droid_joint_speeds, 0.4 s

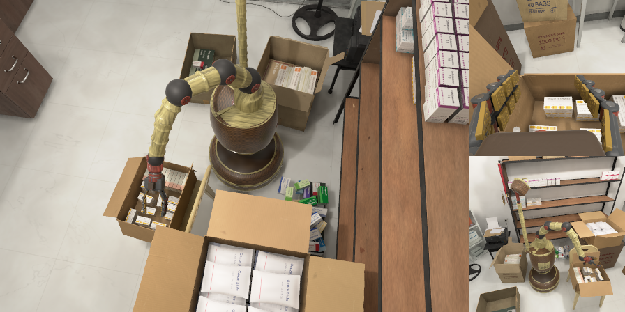R joints 132 38 29 86 -67 -41 36, -348 -666 685, 6 -83 -56, -100 -1 -9, 88. Torso joints 33. Base. Camera 212 -1007 2323, -12 39 -91, 98 18 -5

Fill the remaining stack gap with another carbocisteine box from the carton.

[0.04, 0.61, -0.13, -0.46, -0.37, -0.11, 0.20, 0.34, 0.000, 0.000, 0.000, 0.000]
